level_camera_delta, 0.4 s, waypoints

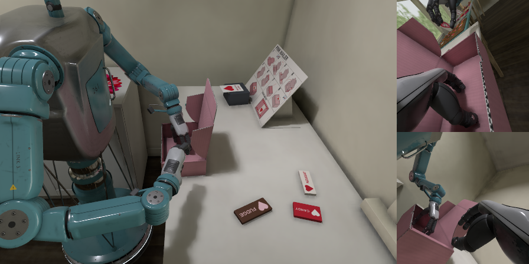R -40 551 566, 24 64 73, 19 -77 61, 30, tips 15 24 125, 21 69 125, 4 69 125. L -63 679 781, 1 100 0, -58 1 82, 62, tips 15 -8 124, 21 -84 125, 4 -86 125. Base. Camera 1446, 1 61 79, 100 -2 0

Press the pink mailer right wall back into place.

R481508518463479505501t500499500i500500501m500501501 L498511503500500501501t500499500i500498500m501501501 B500500500
